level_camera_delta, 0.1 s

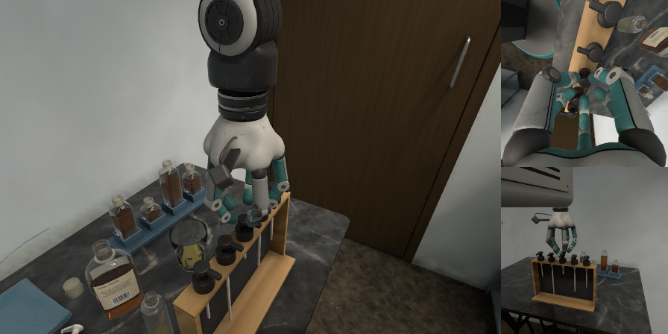R -10 274 328, 0 100 0, -41 0 91, 33, tips 0 -25 146, 23 -8 146, 14 20 147, -14 20 146, -23 -8 146. Base. Camera 518, 0 53 85, 100 0 0

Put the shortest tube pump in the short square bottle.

R498514500500500500501t500500500i500500500m500500500r500500500l500500500 B500500500
